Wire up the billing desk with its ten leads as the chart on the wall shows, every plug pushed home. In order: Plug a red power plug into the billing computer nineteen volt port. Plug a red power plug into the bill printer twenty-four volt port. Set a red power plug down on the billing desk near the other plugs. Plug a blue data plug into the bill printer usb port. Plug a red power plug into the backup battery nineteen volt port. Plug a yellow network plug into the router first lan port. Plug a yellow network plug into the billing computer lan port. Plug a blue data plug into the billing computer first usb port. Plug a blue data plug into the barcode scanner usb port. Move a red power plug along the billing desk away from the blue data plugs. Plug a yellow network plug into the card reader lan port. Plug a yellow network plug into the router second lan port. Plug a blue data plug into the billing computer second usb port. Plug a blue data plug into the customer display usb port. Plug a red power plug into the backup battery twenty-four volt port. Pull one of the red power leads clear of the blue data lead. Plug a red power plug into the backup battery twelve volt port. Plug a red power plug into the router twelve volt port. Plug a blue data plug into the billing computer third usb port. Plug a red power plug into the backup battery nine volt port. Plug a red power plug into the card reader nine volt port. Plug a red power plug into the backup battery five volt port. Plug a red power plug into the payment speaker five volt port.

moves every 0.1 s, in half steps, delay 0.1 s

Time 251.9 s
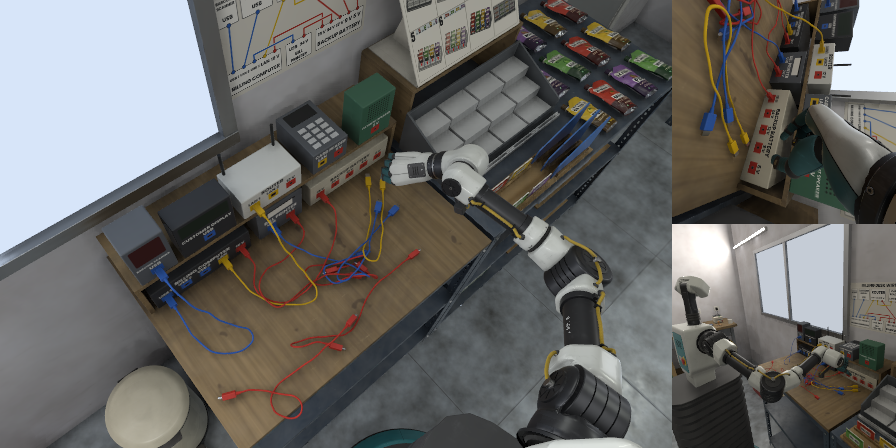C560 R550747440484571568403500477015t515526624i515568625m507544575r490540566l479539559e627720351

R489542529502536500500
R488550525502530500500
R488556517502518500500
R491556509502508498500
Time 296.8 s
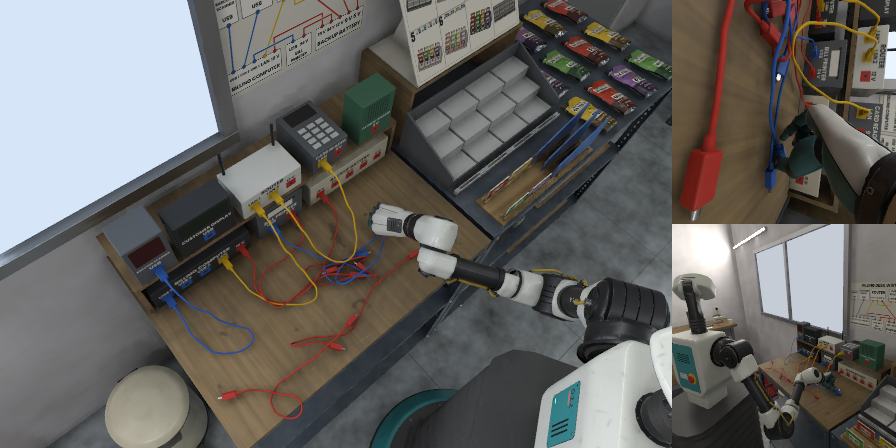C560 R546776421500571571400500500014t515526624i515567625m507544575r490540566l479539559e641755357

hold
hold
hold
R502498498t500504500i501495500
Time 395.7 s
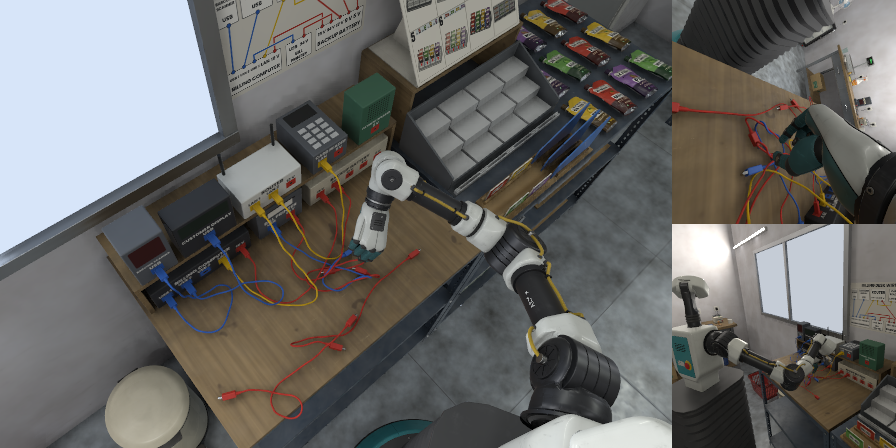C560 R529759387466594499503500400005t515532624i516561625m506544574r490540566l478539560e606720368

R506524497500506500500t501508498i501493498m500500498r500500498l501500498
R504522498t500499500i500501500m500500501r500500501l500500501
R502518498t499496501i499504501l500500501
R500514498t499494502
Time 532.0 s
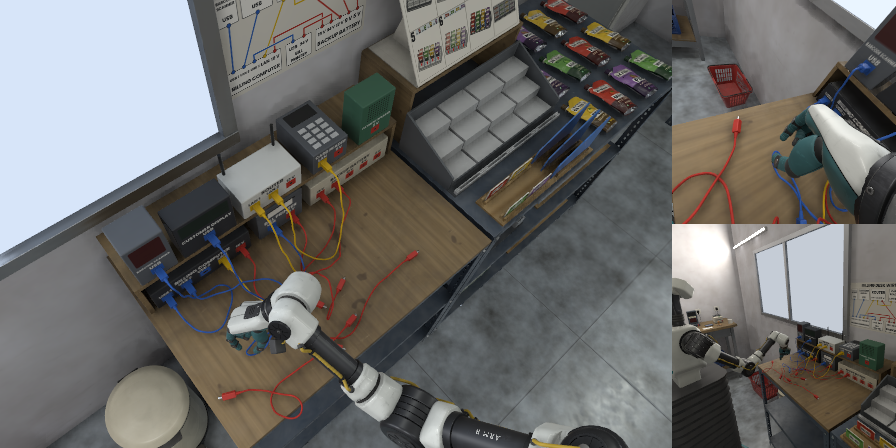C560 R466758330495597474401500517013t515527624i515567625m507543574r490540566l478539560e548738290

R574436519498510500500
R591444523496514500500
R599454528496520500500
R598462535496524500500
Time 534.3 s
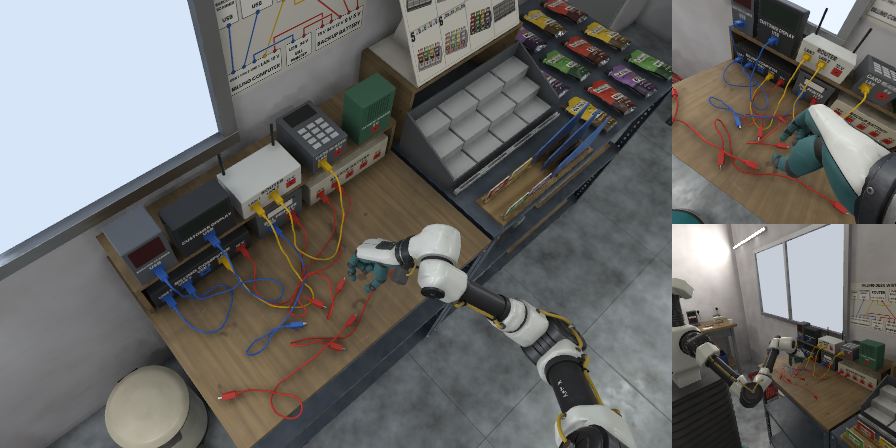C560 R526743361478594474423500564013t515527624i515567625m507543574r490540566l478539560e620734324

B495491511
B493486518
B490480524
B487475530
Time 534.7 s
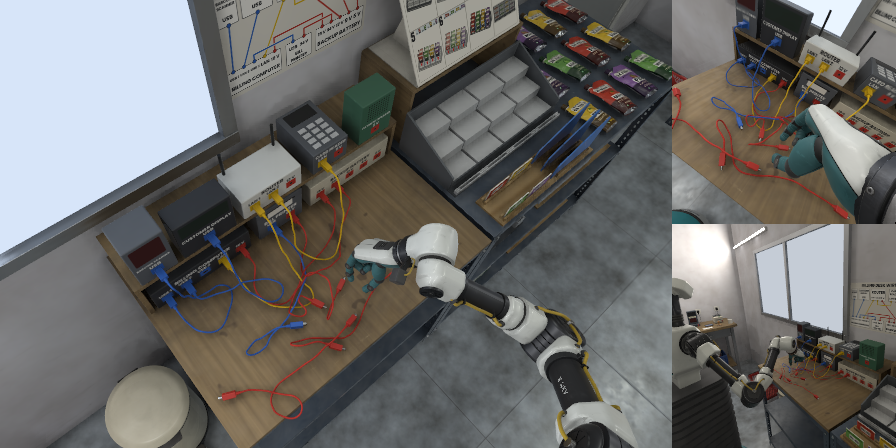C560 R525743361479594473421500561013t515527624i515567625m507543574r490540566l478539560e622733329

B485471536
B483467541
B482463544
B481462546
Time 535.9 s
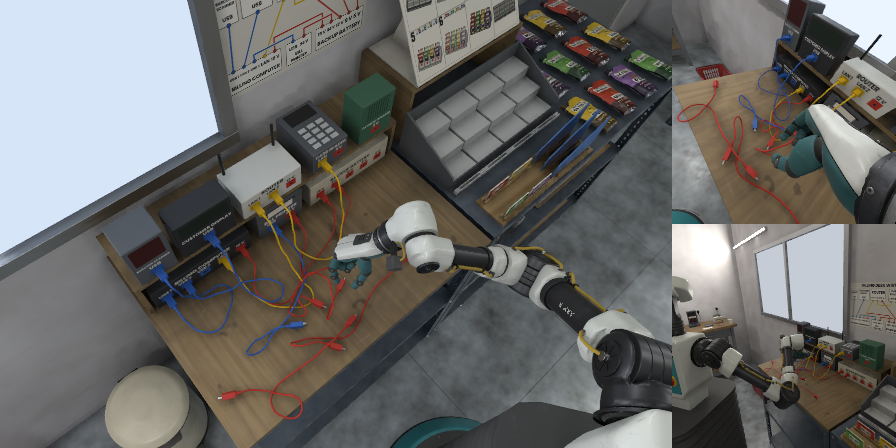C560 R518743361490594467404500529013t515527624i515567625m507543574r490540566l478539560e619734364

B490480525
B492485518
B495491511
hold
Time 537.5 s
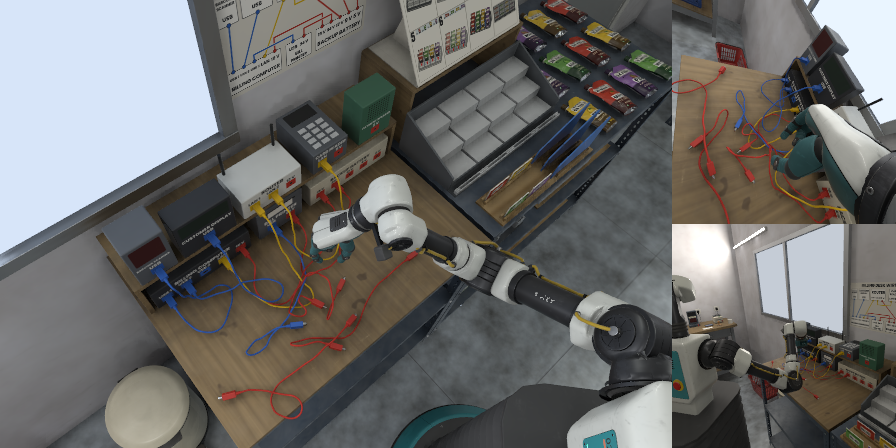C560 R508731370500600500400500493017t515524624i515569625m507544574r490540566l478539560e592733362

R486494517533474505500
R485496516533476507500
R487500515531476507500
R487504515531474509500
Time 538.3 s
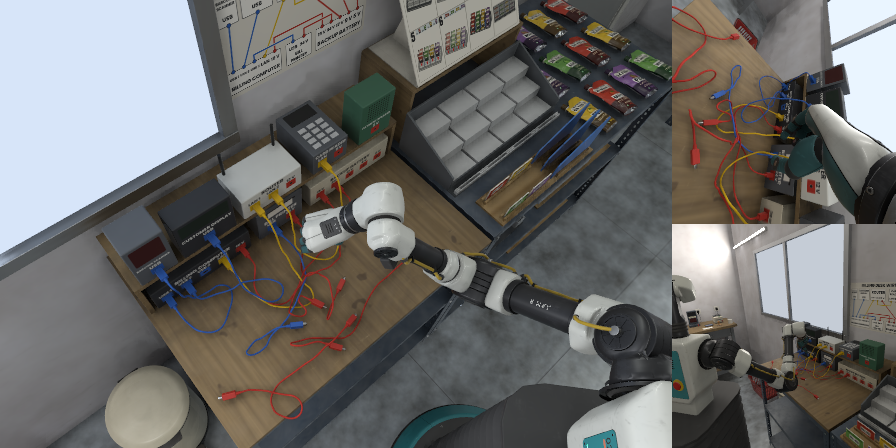C560 R502733379482590539409500458017t515524624i515569625m507544574r490540566l478539560e592738358

R497526508528474515500
R497530506526474516500
R499536506524478516500
R498542504520480516500
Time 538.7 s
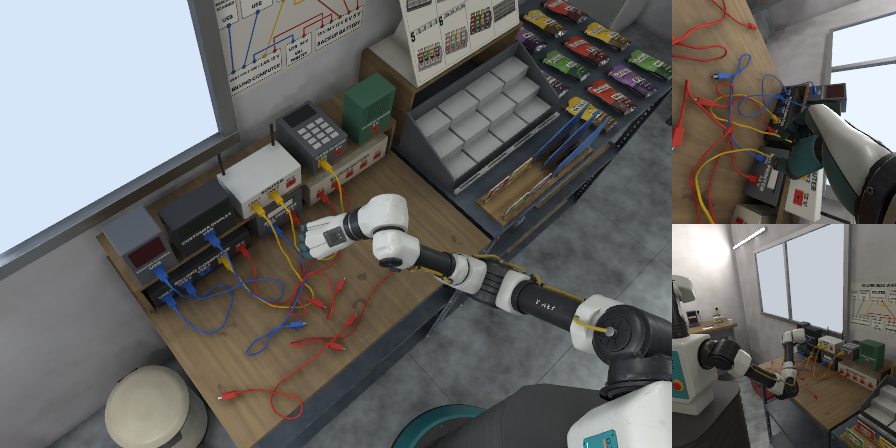C560 R500739382464578551418500442017t515524624i515569625m507544574r490540566l478539560e602741359

R498550502515486513500
R498554502509492507500
R500546500
R500530498
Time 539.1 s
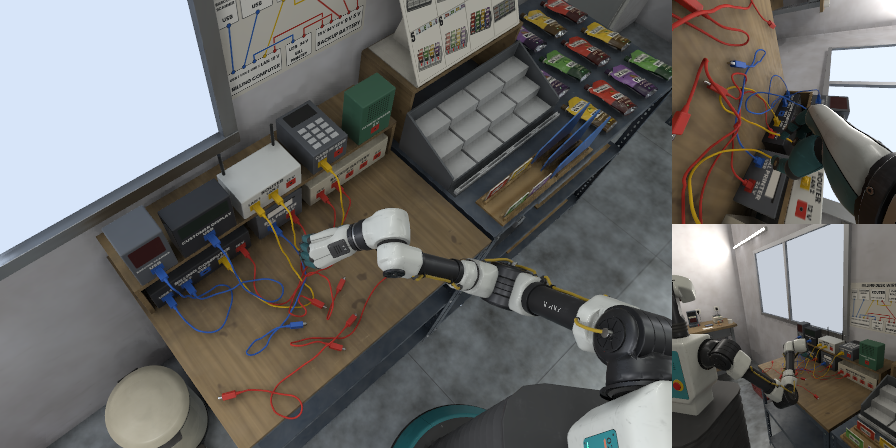C560 R499750383455571554423500436017t515524624i515569625m507544574r490540566l478539560e609745358

R502518498
R502510498
hold
hold
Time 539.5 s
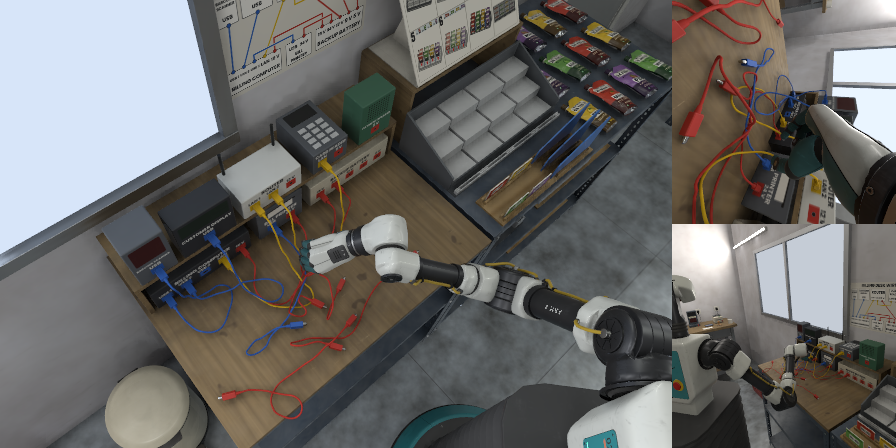C560 R499754383455571554423500436017t515524624i515569625m507544574r490540566l478539560e610746357

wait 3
R494500505t500501500i500499500
R489504511
R482510520500498500500
R478512524
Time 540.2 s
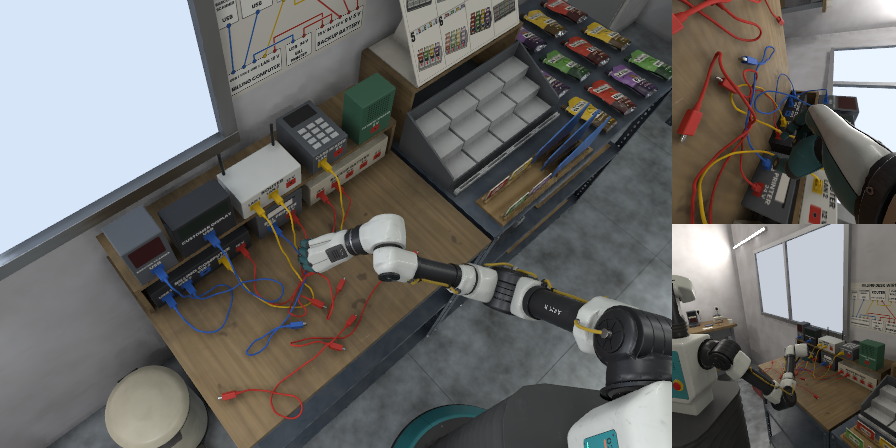C560 R497755385454571554424500436016t515525624i515569625m507543574r490540566l478539560e608745357

R476512526500498500500
R476512526
R474512527500498502500
R474512527
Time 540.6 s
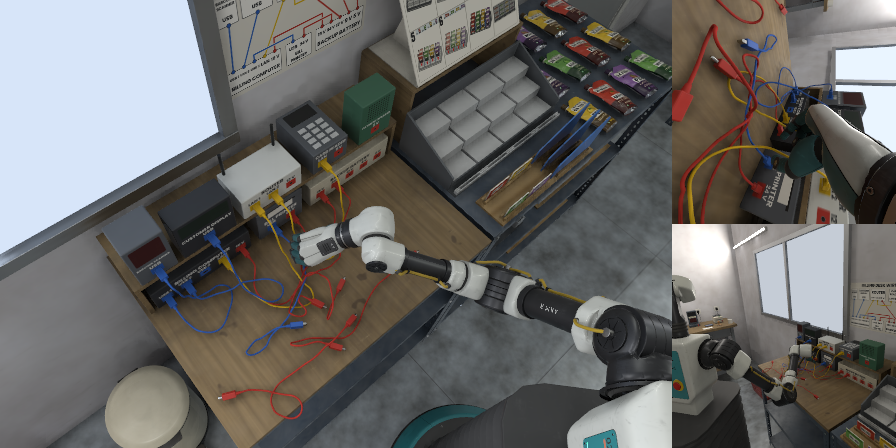C560 R492758391454571553424500435016t515525624i515569625m507543574r490540566l478539560e602743357

R474512527502498500500
R474510527502498500500
R473510527500498500500
R475512529500498500500
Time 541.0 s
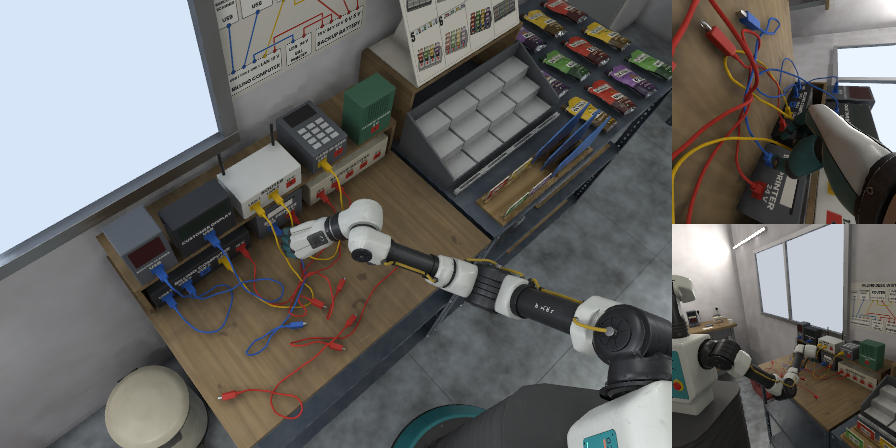C560 R486761396453571553425500433016t515525624i515569625m507543574r490540566l478539560e595740356

R474514527500498500500
R478514526
R482514522500498502500
R486516517
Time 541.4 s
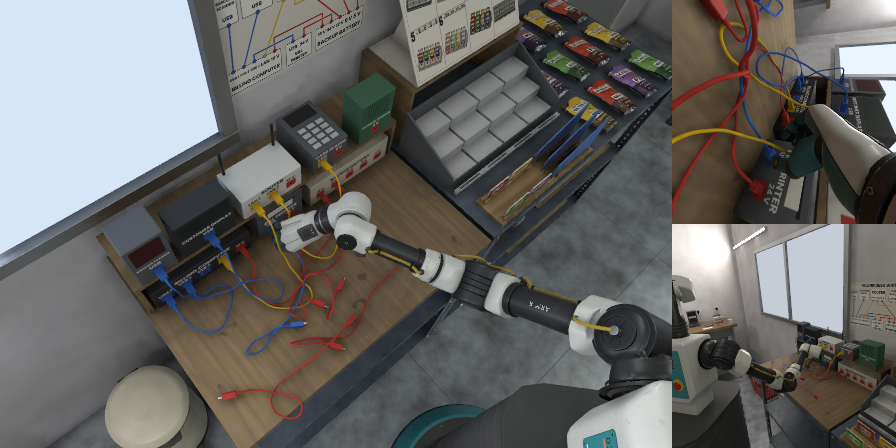C560 R480765402453571552426500433016t515525624i515569625m507543574r490540566l478539560e588736356

R489516513500498500500
R491514509
R495510507
R496506504
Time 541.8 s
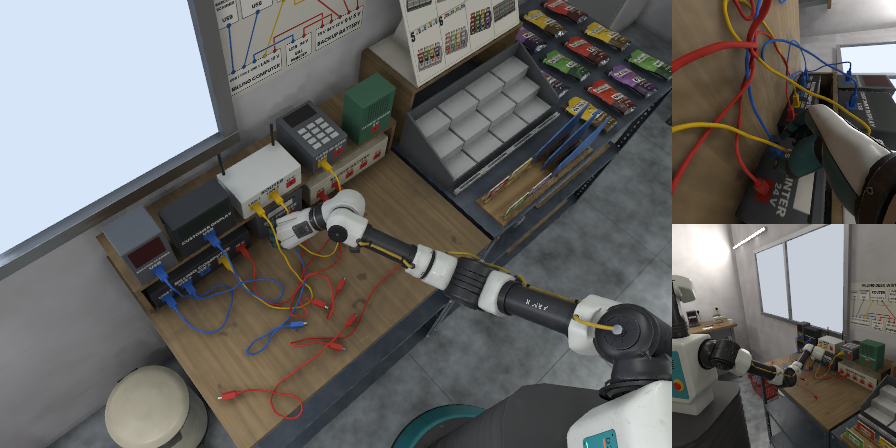C560 R478769405452571551427500432016t515525624i515569625m507543574r490540566l478539560e584733355

R498500502
hold
hold
hold
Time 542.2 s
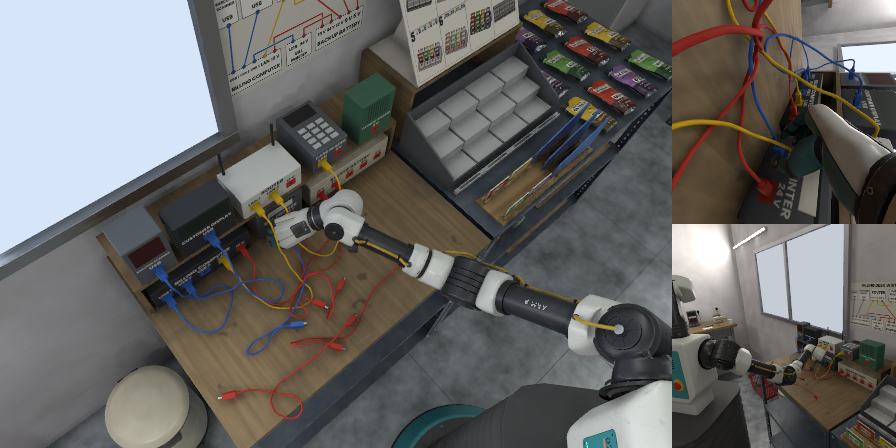C560 R477770406452571551427500432016t515525624i515569625m507543574r490540566l478539560e583732355

Rt500504500i500495500
hold
Rt500504500i500495500
Rt500504500i500495500
Rt500504500i500495500
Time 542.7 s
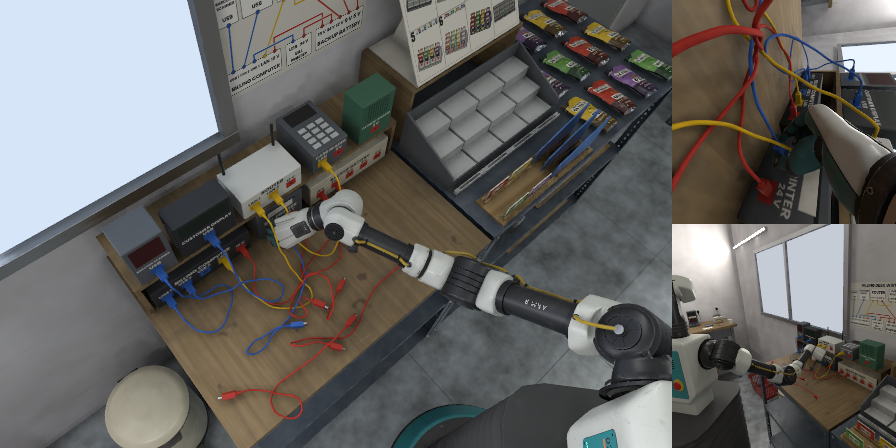C560 R477770406452571551427500432009t515529624i516563626m507543574r490540566l478539560e583732355

Rt500504500i501494500
Rt500499500i501494500
Rt500505498i501493498l501500499
Rt501516495i502484494m500500497r500500498l501500497
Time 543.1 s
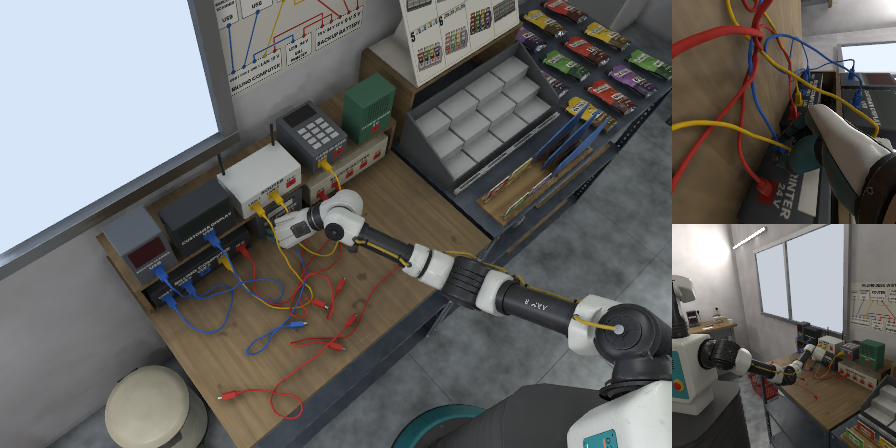C560 R477770406452571551427500432007t515530625i516559626m507544574r490540566l478539560e583732355

Rt502528490i504474488r500500497
Rt503529489i505473487m500500497
Rm500500497r500500497l501500497
Rm500500497r500500497
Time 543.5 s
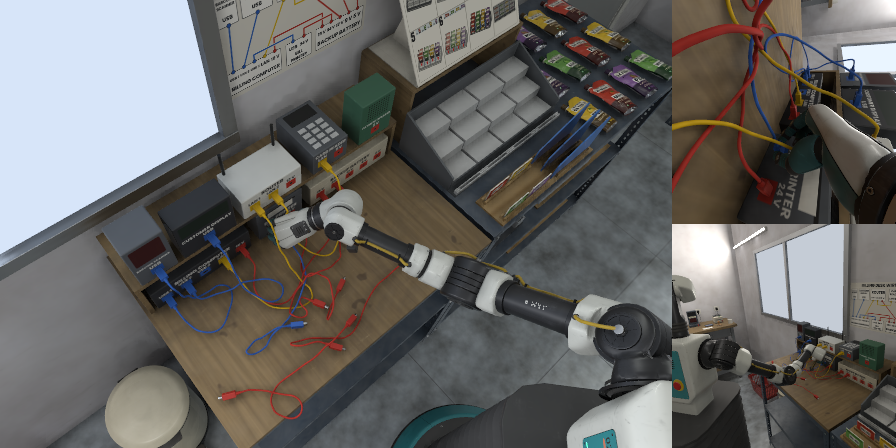C560 R477770406452571551427500432004t515532624i517558626m507544571r490540563l479539557e583732355

Rm500500497
Rm500500497r500501497l500500498
hold
Rt503528489m500500497r500501497l500500498
hold
Rm500500497r500501498l500501498
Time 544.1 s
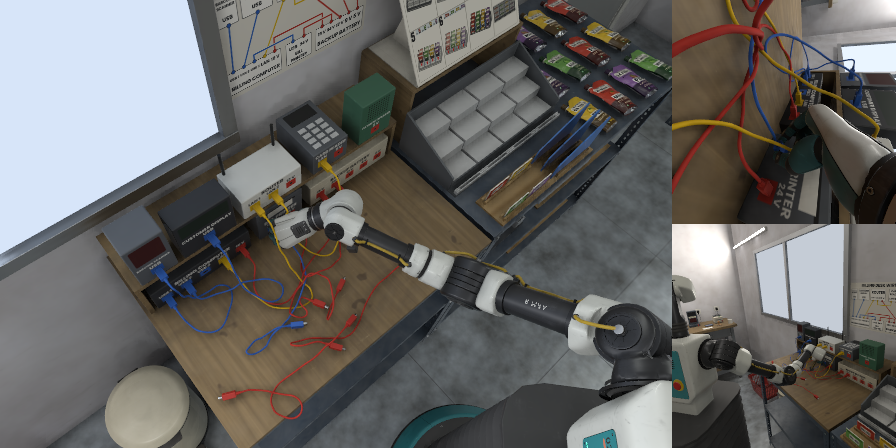C560 R477770406452571551427500432004t515532624i516558626m507544565r490541558l479539553e583732355

Rt504532486i506469484m500501498
R500496498498504504500t504536483i506466481
R498496500495508507500m500501499r500501499l500501499
R498496504i507465481
R497496510l500501499
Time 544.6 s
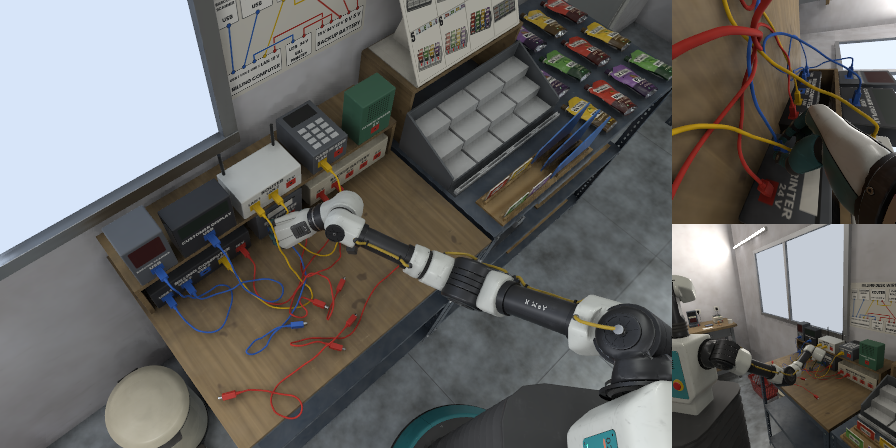C560 R477770406452571552425497434004t515533624i516558626m507545563r490542557l478541551e583733355

R497496512500502500500
R497494514
R499496514
R500496516
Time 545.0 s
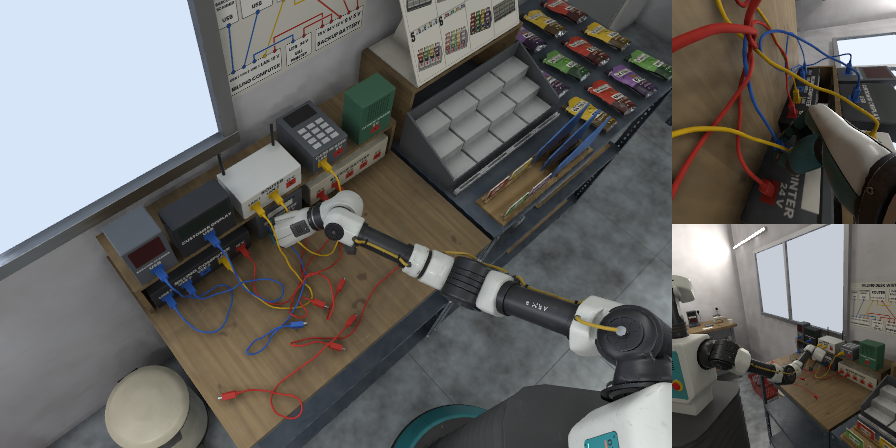C560 R477770407452572551424496435004t516533624i516558626m507545563r490542556l478542551e582732355

R499496514
R497496510
R498496504
R500496498
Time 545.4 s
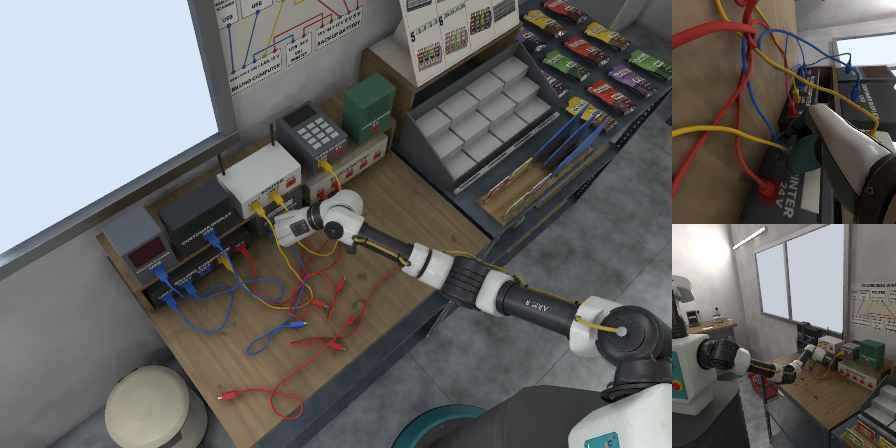C560 R476770407452572551424496435003t516534624i516559626m507545563r490542556l478542551e582732355

R502496496
R503496494
hold
Rt504536483i507463480r499501500
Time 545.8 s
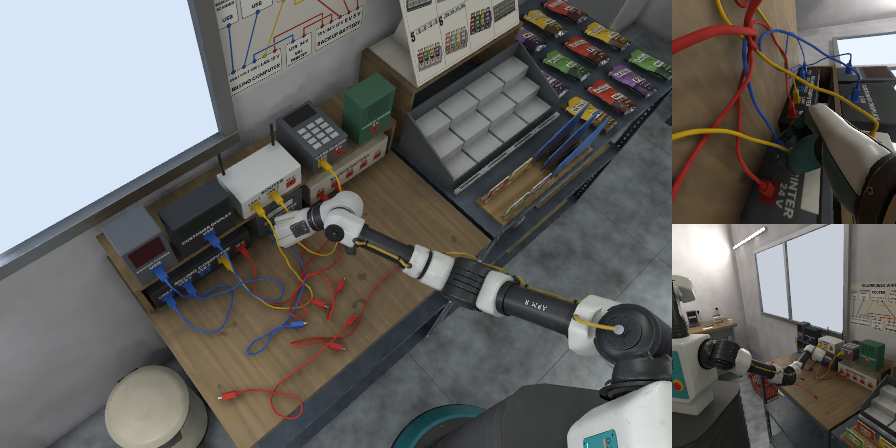C560 R477770406452571552424496435003t515534624i516559626m507545563r490542556l478542551e583733355

hold
R502496496
hold
hold
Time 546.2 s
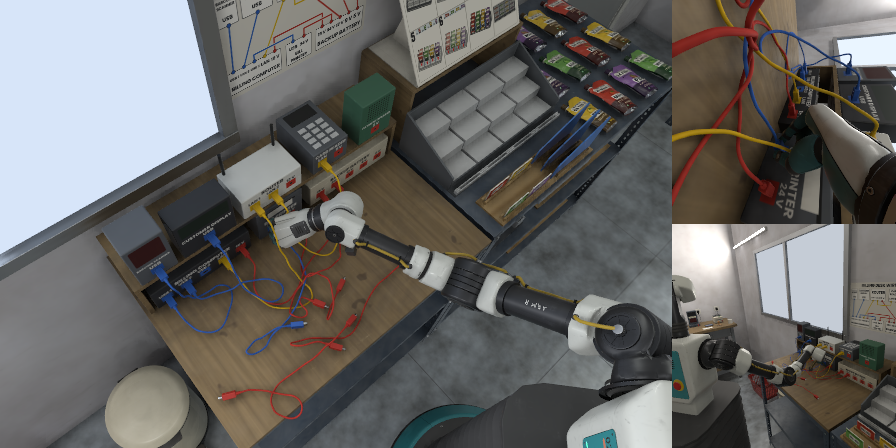C560 R477770406452571552424496435003t515534624i516559626m507545563r489543556l478542550e583733355

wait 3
Rt504533485i506467482m500500501l500500501
Rt502517494i503483492m500500502r500500503
Rt501497499i500504498m500500506r501496506l501498505
Rt500490500i499512499m500499506r501497509l501498508
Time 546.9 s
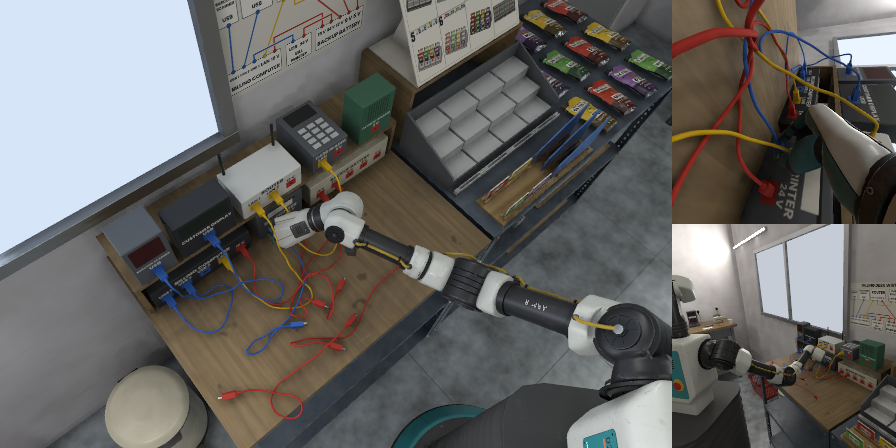C560 R477770406452571552424496435004t515533624i516559626m507545564r490543558l478541551e583733355

Rt500489501i498513500
Rt500490501i499510501m499500503r500500504
Rt500497500i499503500
Ri500499500m500500502
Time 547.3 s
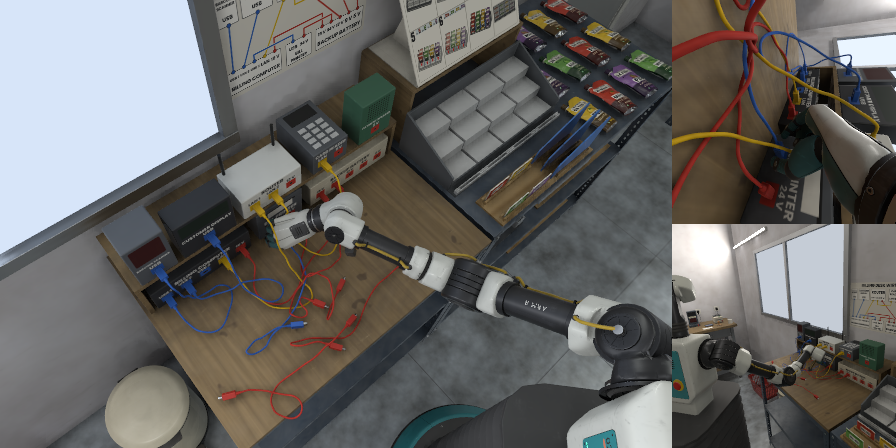C560 R476770406452571551424496435022t515522625i515571625m506544570r490540566l478540559e583733355

R506490497t500502500m500500502
R507484491m500500502
R513476485m500500502
R518472480m500500502
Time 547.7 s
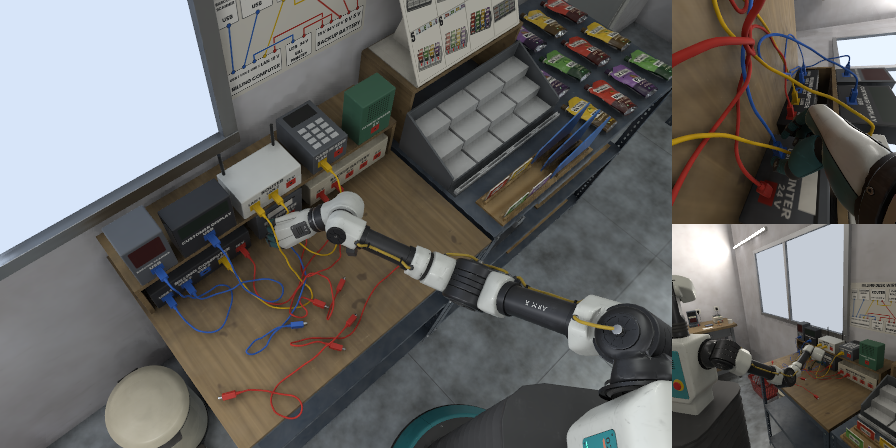C560 R477769405452571551424496435020t515523624i515571625m506544572r490540566l479540559e584734355

R524472476
R529474471502500500500m500500501
R531476467
R533478467502500498500
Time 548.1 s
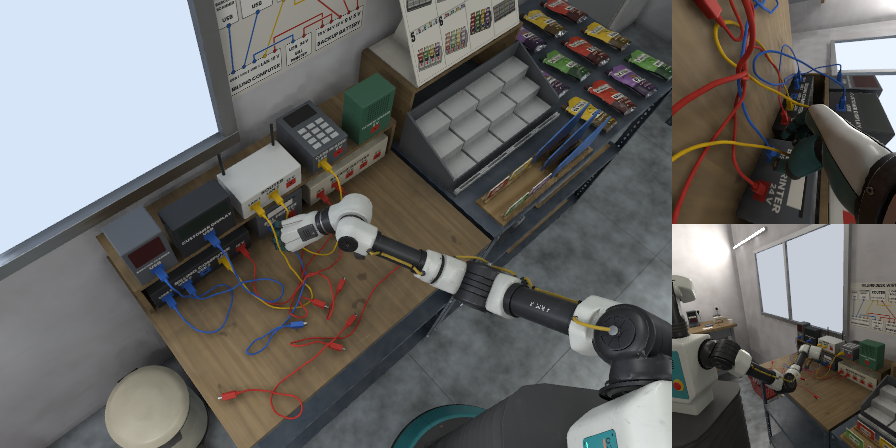C560 R482764400452571552424497435019t515523625i515571625m506544574r490540566l479540559e591738356

R533478467
R533480467
R533480465
R532480463502500500500
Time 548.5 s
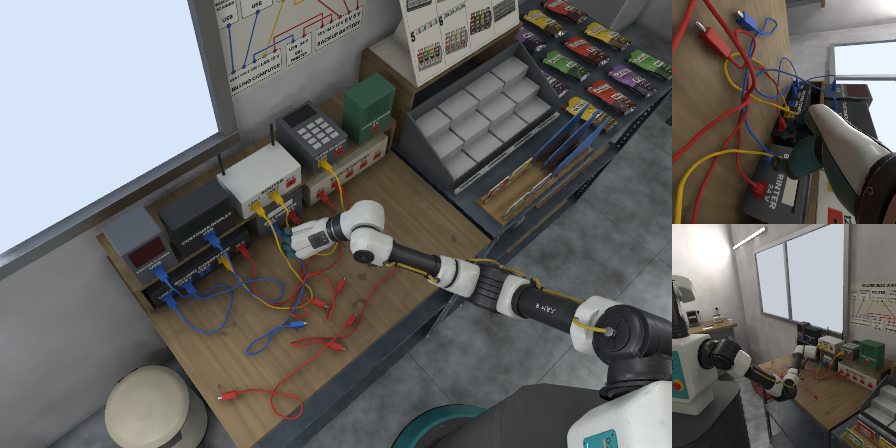C560 R489760393453571553424498435019t515523625i515571625m506544574r490540566l479540559e601743357

R530478463502500498500
R530478463
R529478465
R529480467
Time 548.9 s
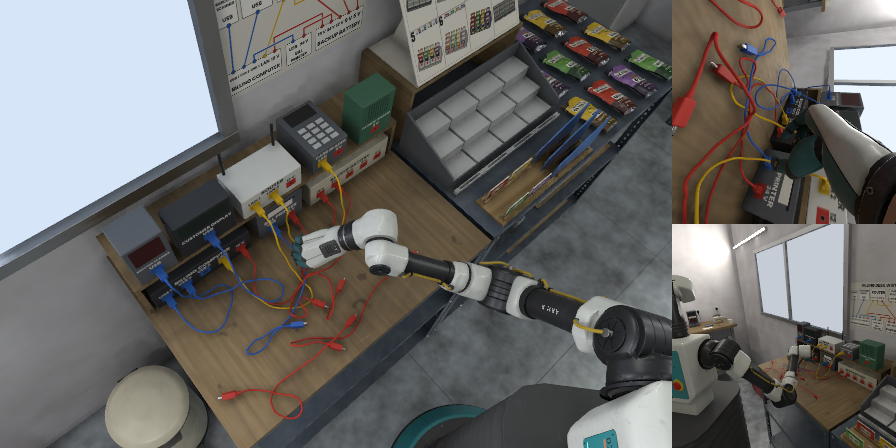C560 R495757387453571553424499435019t515523625i515571625m506544574r490540566l479540559e606745357

R527480467502500498500
R525482469
R520484474
R516488480
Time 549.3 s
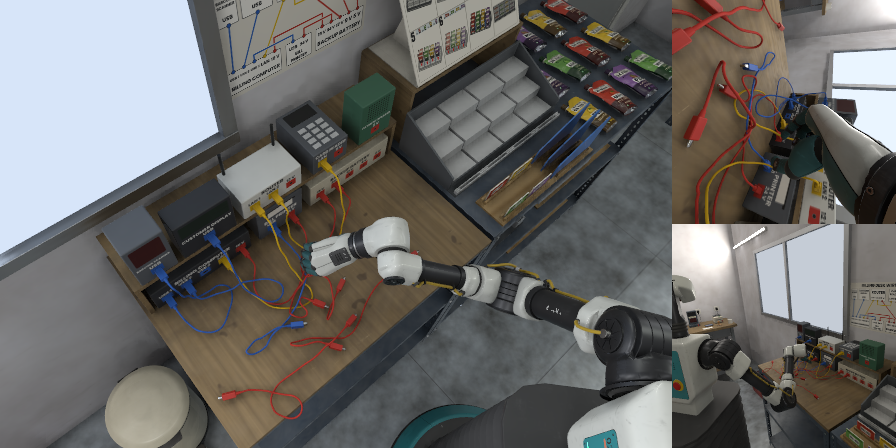C560 R500753381454571554424500435019t515523625i515571625m506544574r490540566l479540559e611746357

R511490487
R507492491
R505494493
hold
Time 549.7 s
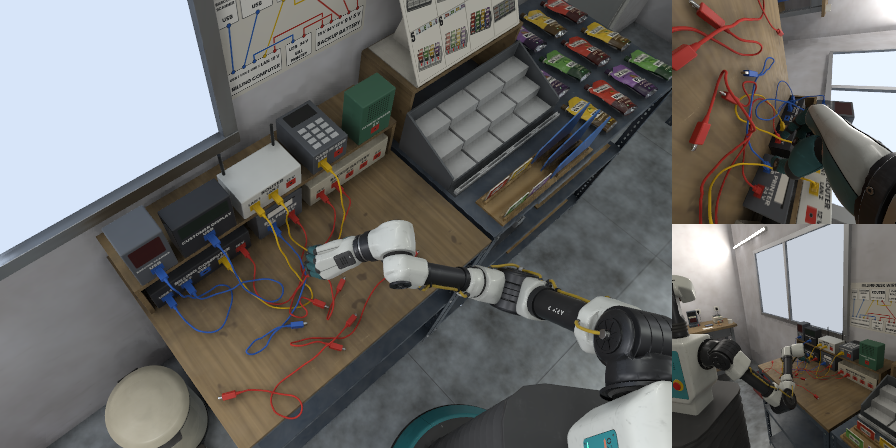C560 R502752379454571554424500435019t515523625i515571625m506544574r490540566l479540559e613747357

hold
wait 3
R503494494500508500500t500504499i500497499
R509490491500516500500t501515497i502487497m500500498r500500498l500500499
R511488487500524500500t501505499i501496499m500500501r499500500l500499500
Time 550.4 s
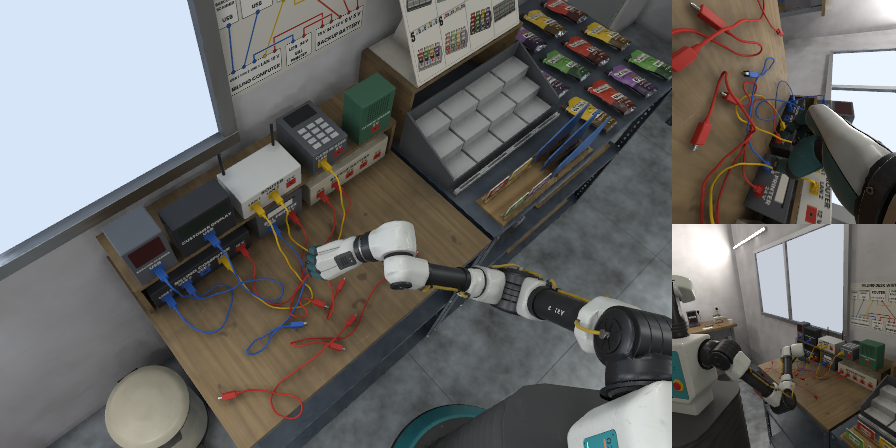C560 R503752378456571555422500438017t515525624i515569625m506544574r490540566l479540559e612748355

R511488489502530500500t501515496i502486496m500500498r500500498l500500499
R509488489502534500500t500499501i500501501m500500501r500500501l501500501
R509490489502538500500t501509498i501491498m500500498r500501498l501500499
R509490487500540500500t499490503i498509503m500500502r500500502l500500501
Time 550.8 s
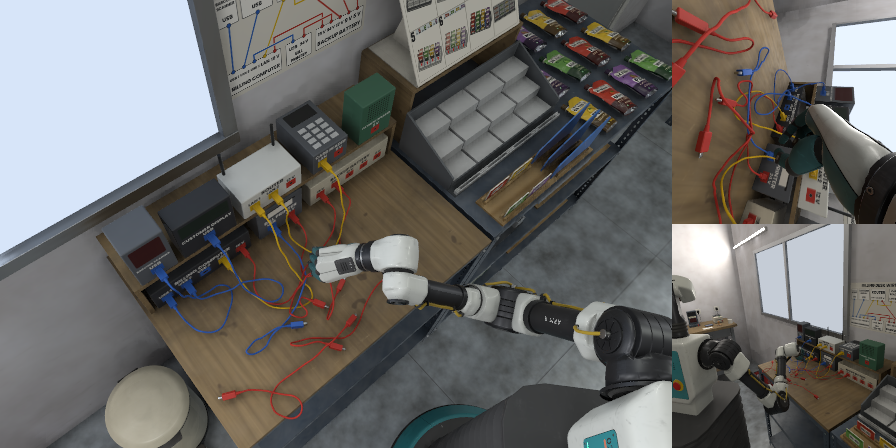C560 R505750377469571563410500455001t516536622i517559623m507544573r490540565l479539559e607754343

R509490487500540500500r500500501
R509490489502540500500t499490502l500500501
R509494489502540500500
R509494489502540500500
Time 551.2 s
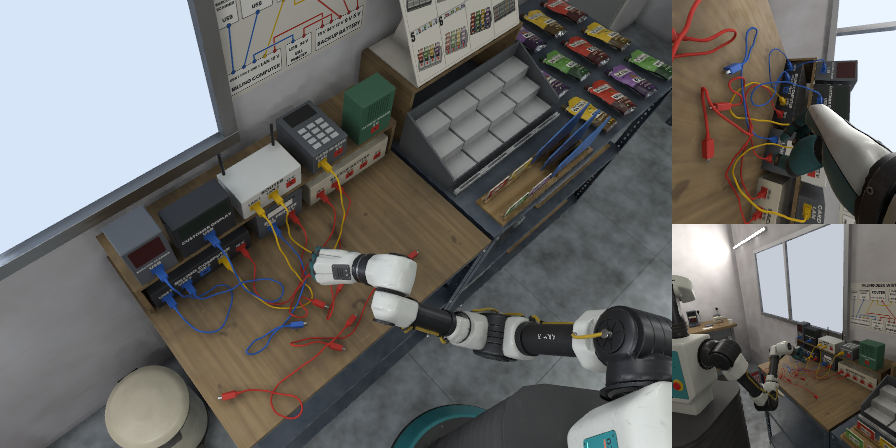C560 R508749375487571569402500482013t515528624i515566625m507544574r490540566l478539559e599756328

R511494489500540500500
R511496489500540500500
R511498489502538500500
R511500489502538500500
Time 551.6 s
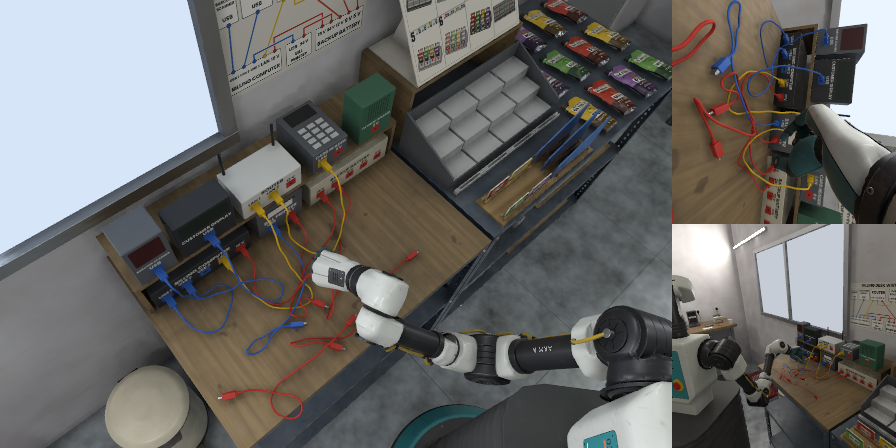C560 R510749373507571570401500510013t515527624i515567625m507544574r490540566l479539559e593755318

R515502488502538498500
R517510488500538500500
R521524490500534500500
R518540498500520500500
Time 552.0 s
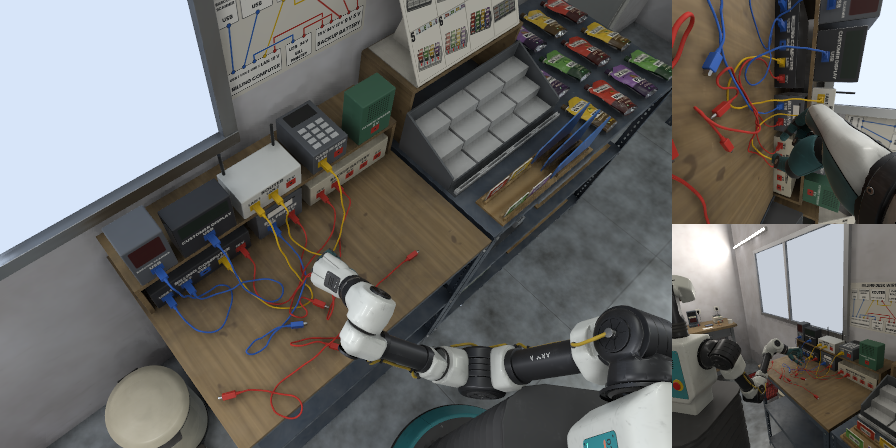C560 R514751371525571566407500536013t515527624i515567625m507544574r490540566l479539559e589754313

R514552503
R508552503
R504544502502500500500
R502532498
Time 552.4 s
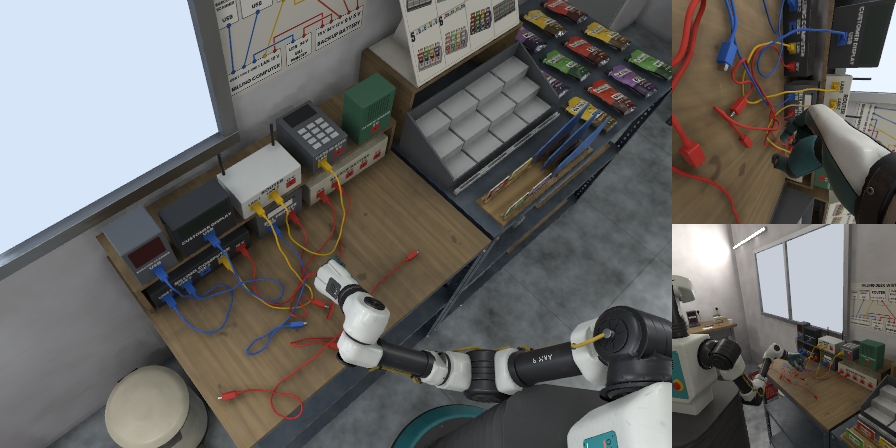C560 R516760372529571564409500541013t515527624i515567625m507544574r490540566l479539559e593756313

R502522498
R502512498
R502506498
hold
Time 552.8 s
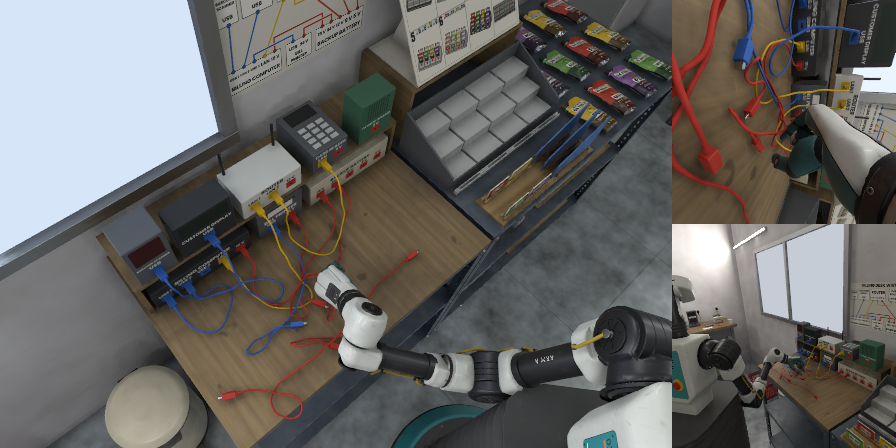C560 R516766372529570565409500541013t515527624i515567625m507544574r490540566l479539559e595757313

hold
hold
hold
hold
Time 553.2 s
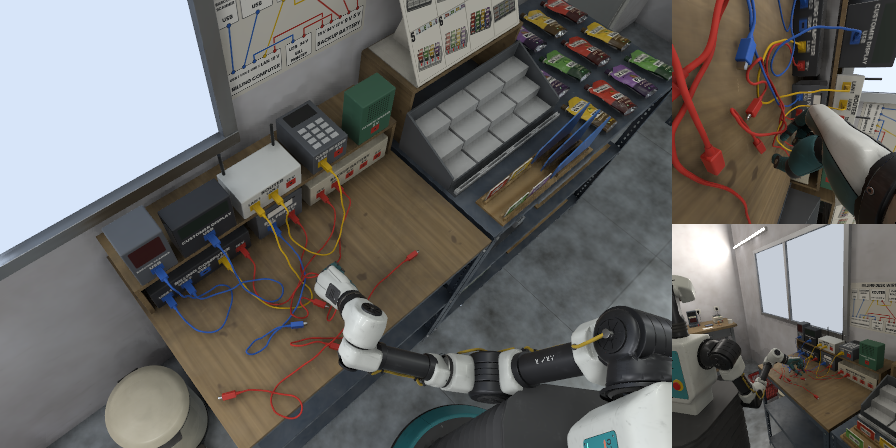C560 R516766372529570565409500541013t515527624i515567625m507544574r490540566l479539559e596757313

hold
R504506498
R508516497
R508524497
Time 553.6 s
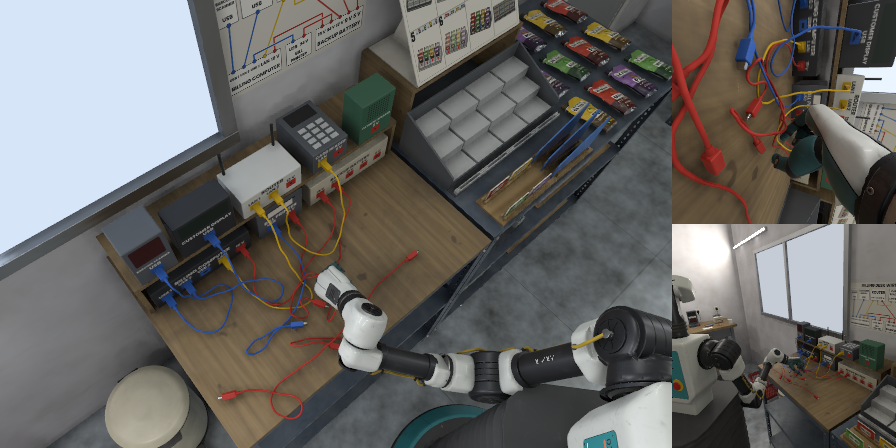C560 R516768372529570565409500541013t515527624i515567625m507544574r490540566l479539559e597758312

R506526497
R504526496498502500500
R504522498
R502514498
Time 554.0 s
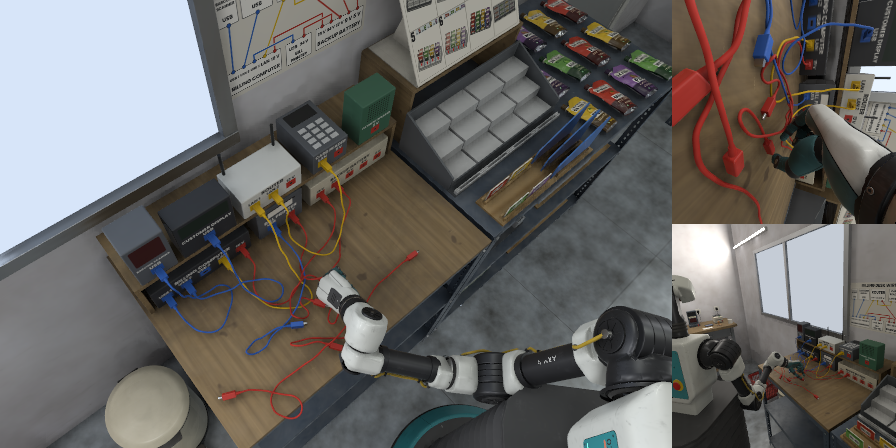C560 R517773372530571564409500542013t515527624i515567625m507544574r490540566l479539559e598758312

R502510498
R500504498
hold
R502496498
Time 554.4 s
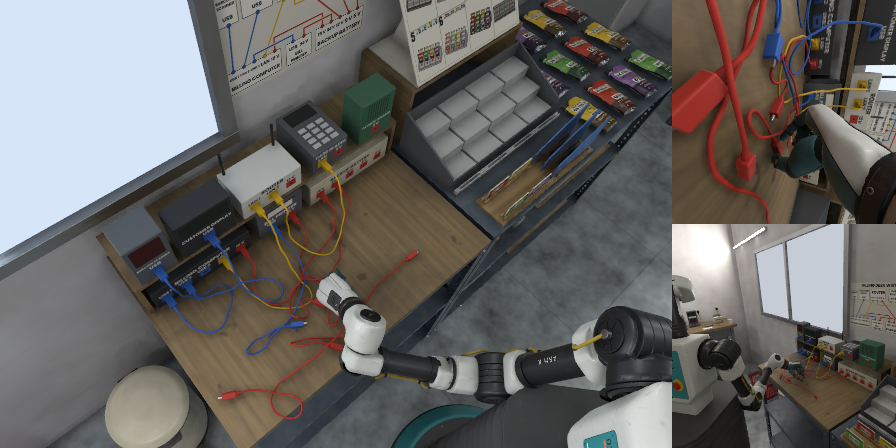C560 R517776371530571564409500542013t515527624i515567625m507544574r490540566l479539559e599759312

hold
hold
R502498498t500505500i500496500
R502500498
Rt500505500i500495500
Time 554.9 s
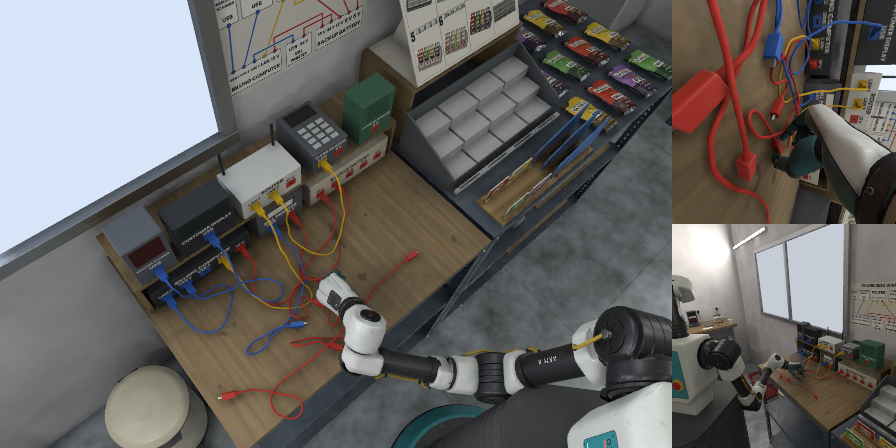C560 R517776371530571564409500542011t515529624i515565625m507544574r490540566l479539559e599759312

Rt500504500i500495500
Rt500504500i501494500
Rt500504500i501494500
Rt500504500i501493499
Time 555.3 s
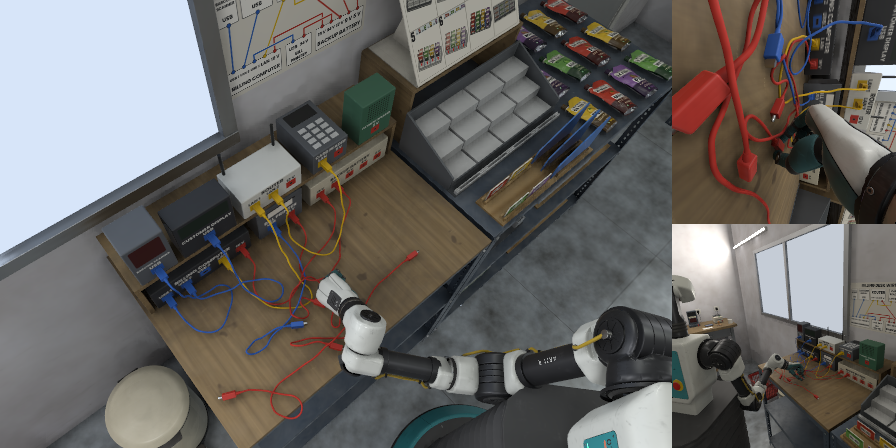C560 R517776371530571564409500542004t515534624i515562626m507544574r490540566l479539559e599759312

Rt500501500i501496499
Rt501511496i502486495m500500498r500500499l500500499
Rt502521492i504476491m500500497r500500497l500500497
Rt503528488i506470487l501500497
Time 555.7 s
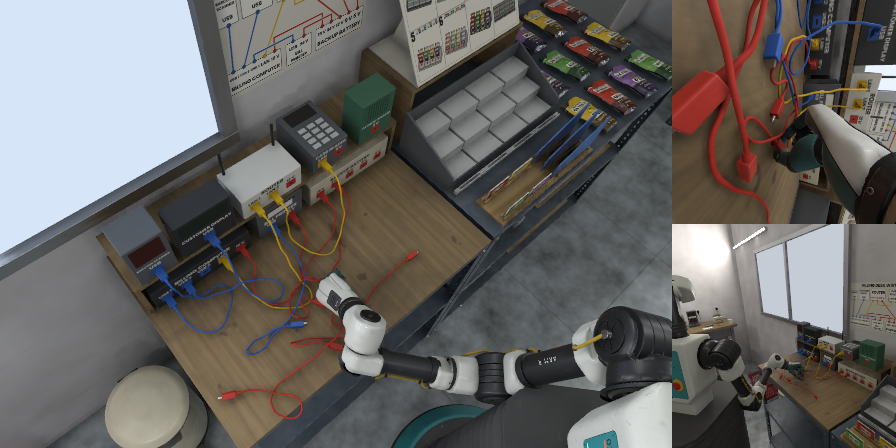C560 R517776371530571564409500542002t515535625i515560626m507544574r490540566l479539559e599759312

Rt503526489m500500497r500500497
Rm500500497r500500497l501501498
Rm500500497l501500498
R502492498m500500497r500500497l500500498
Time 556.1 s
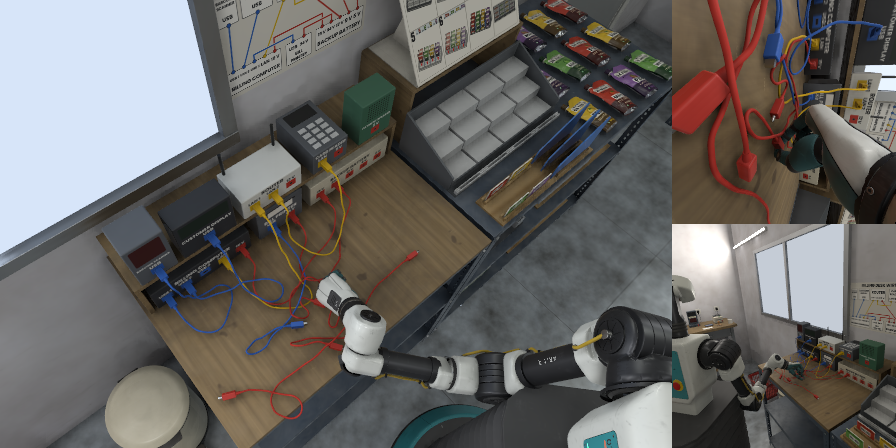C560 R517776371530571564409500542000t515536624i516558626m507544570r490540562l479540556e599759312

R502482498t504527488i506471486m500500497r500500497l500500498
R502470498t503524491i505474489m500500497l500500498
R502464498t502516495i503482493m500500497r500501497l500501498
R500464498t502513496i503485495m500500497l500501498
